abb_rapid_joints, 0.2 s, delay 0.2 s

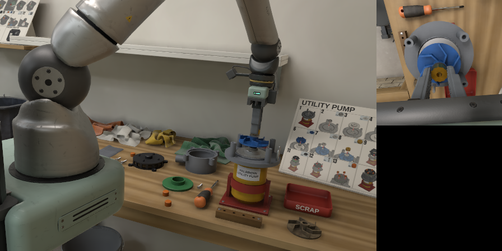R joints 49 38 35 100 -27 51 -102, 525 -213 227, 1 0 -100, 99 17 1, 25. Torso joints 582. Base. Camera -325 -480 448, 84 48 -25, 51 -86 7
MoveAbsJ [49.3,38.1,34.9,99.7,-26.8,50.5,-102.4], vmax, fine, tool0;
g_MoveTo 25.2;
Set_torso [581.8];
Set_base [0.0,0.0,0.0];

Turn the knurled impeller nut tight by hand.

MoveAbsJ [48.0,37.6,33.0,99.7,-25.3,50.1,-96.3], vmax, fine, tool0;
g_MoveTo 0.3;
